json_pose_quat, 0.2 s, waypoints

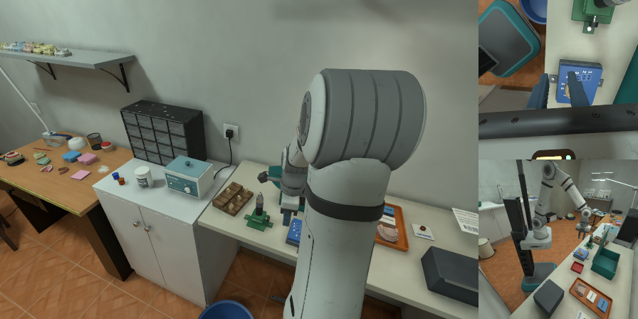R 430 -175 130, -1 0 -100, 85 -52 -1, 26. Base. Camera 7 123 692, 79 -26 -56, -31 -95 0
{"arm": {"position": [0.430, -0.175, 0.130], "rotation": [0.002, -0.872, -0.489, 0.002], "gripper": 0.026}, "base": [0.000, 0.000, 0.000]}

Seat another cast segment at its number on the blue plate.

{"arm": {"position": [0.457, -0.124, 0.140], "rotation": [0.008, -0.796, -0.605, 0.002]}}
